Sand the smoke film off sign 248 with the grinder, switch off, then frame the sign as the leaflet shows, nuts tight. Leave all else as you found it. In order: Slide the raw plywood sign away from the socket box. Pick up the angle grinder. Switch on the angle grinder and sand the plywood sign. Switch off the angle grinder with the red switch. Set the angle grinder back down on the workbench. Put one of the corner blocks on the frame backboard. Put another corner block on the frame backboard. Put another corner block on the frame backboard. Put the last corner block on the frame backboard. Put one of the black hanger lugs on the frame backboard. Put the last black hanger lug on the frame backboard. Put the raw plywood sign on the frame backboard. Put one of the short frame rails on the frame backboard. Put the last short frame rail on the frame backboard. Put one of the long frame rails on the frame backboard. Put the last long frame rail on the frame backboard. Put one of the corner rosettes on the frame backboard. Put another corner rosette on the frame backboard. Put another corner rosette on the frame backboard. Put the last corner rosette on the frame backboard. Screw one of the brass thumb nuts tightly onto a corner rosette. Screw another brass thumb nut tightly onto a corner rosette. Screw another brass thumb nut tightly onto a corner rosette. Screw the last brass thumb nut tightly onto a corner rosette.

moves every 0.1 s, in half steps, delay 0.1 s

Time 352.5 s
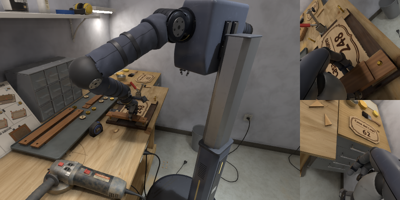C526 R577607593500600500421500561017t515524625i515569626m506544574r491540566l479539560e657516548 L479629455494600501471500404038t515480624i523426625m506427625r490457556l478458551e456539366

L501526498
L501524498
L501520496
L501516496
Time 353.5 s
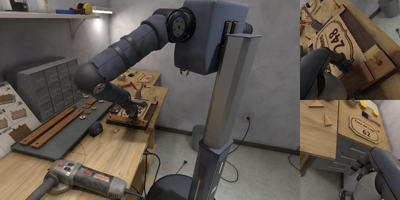C526 R577607593500600500421500561017t515524625i515569626m506544574r491540566l479539560e657516548 L479636455494600502472500404039t515480624i523426626m506426625r490457556l478458551e457543368

Lt500503500i500498500m500498500
Lt500503500i500497500m500497500
Lt500506500i500494500m500494500r500501502l500501501
Lt500504500i500494500r500503503l501503503
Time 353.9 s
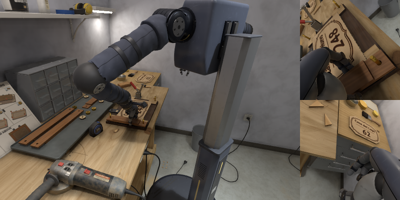C526 R577607593500600500421500561017t515524625i515569626m506544574r491540566l479539560e657516548 L479636454494600501472500404045t515484624i523423626m506423626r490457556l478458551e457543367

Li500495500m500498500r500502506l500502504
Lr500501504l501501506
Li501498499r500500503l500501505
L499494502r500500502
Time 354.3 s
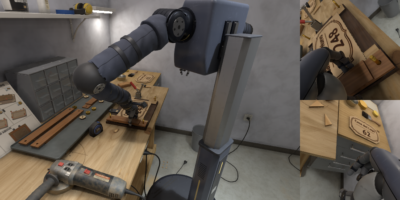C526 R577607593500600500421500561017t515524625i515569626m506544574r491540566l479539560e657516548 L479637454494600501472500404053t515487624i523418626m506420626r490460562l478460556e457543367

L500484500i500502500r500500502l500500502
L498466499r500500502
L500450500r500500502l501500501
L496446505500498500500i500502500r500500502
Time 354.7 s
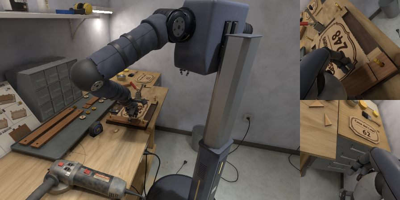C526 R577607593500600500421500561017t515524625i515569626m506544574r491540566l479539560e657516548 L479631454494600502472500404052t515487624i524419625m506420626r490460564l478461559e456541367

L488454511501492498500i500501500r500500502
L475468523501484498500
L459480539500474500500
L447488549500468500500
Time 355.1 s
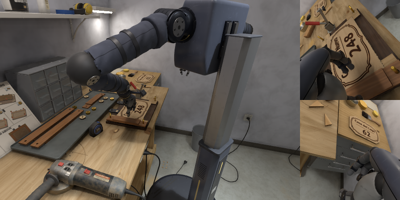C526 R577607593500600500421500561017t515524625i515569626m506544574r491540566l479539560e657516548 L475622458495600501480500402052t515487624i524420625m506420626r490460566l479461560e455536366

L441494553501466498500
L441494553501464498500
L443494554500464500500
L443494554500464500500
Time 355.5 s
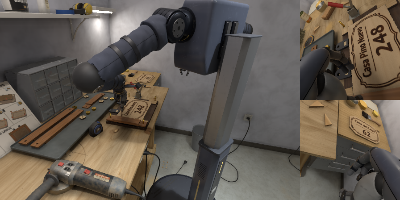C526 R577607593500600500421500561017t515524625i515569626m506544574r491540566l479539560e657516548 L462620470496600500507500400052t515487624i524420625m506420626r490460566l479461560e456544370

L444496552500464500500
L441496553500464500500
L441496553500464500500
L441498553500464500500e504538554
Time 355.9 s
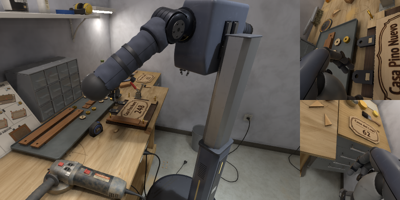C526 R577607593500600500421500561017t515524625i515569626m506544574r491540566l479539560e657516548 L449620482497600499535500406052t515487624i524420625m506420626r490460566l479461560e457554379

L443498554502464501500
L444500552502464501500
L444502552500464500500
L443502554500464500500
